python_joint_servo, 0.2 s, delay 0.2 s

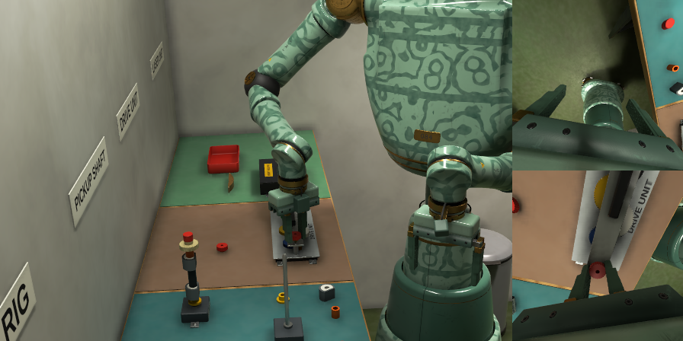R joints 19 47 -57 107 68 -92 -165, 304 -252 64, 0 0 -100, -89 45 0, 26. L joints 13 -2 -17 97 55 -139 71, 388 136 125, 0 0 -100, 0 -100 0, 110. Torso joints 492. Base. Camera 1497 508 808, -75 -54 -38, -57 82 -6
right.servo_j([0.338, 0.829, -0.997, 1.869, 1.189, -1.612, -2.871])
right.gripper.move(0.026)
left.servo_j([0.226, -0.036, -0.303, 1.694, 0.951, -2.422, 1.237])
left.gripper.move(0.110)
torso.move(0.492)
base.move(0.000, 0.000, 0.000)

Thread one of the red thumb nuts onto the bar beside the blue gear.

right.servo_j([0.335, 0.823, -0.999, 1.852, 1.179, -1.597, -2.883])
right.gripper.move(0.000)
left.servo_j([0.228, -0.036, -0.303, 1.691, 0.951, -2.421, 1.238])
